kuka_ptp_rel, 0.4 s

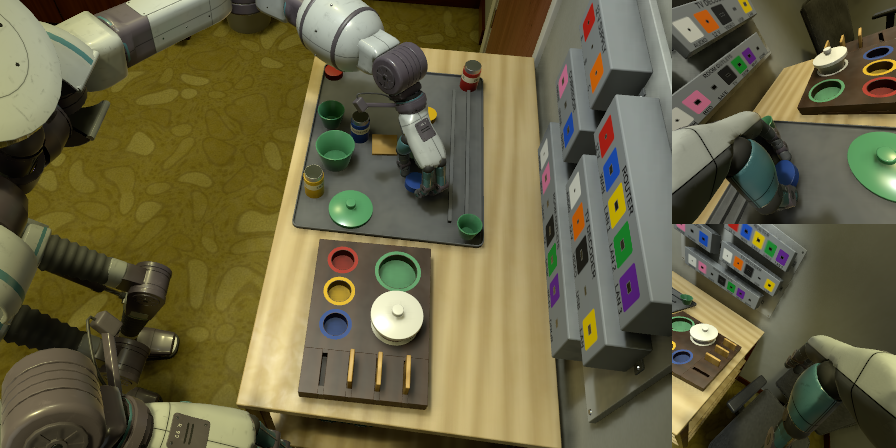R joints 44 104 18 127 -87 74 -138, 576 -396 321, 0 0 -100, 100 0 0, 119, tips 21 -14 152, 30 130 154, 6 130 155. L joints 115 58 -80 98 90 -56 -8, 802 254 47, -3 0 -100, -70 71 2, 40, tips 22 -26 153, 33 -84 154, 9 -87 155. Torso joints 282. Base. Camera 727 -524 1060, -7 54 -84, 99 12 -1

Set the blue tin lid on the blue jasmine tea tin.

R: PTP_REL {A1 0.00, A2 -0.09, A3 -0.05, A4 -0.08, A5 -0.03, A6 0.01, A7 -0.10}
L: PTP_REL {A1 1.13, A2 6.87, A3 2.49, A4 3.05, A5 6.22, A6 -8.32, A7 -2.79}
L: GRIP(24.2)
L: SET_thumb({thumb_x -0.7, thumb_y -3.0, thumb_z -1.3})
L: SET_index({index_x 0.6, index_y 1.2, index_z -0.2})
L: SET_middle({middle_x 0.0, middle_y 1.3, middle_z -0.8})
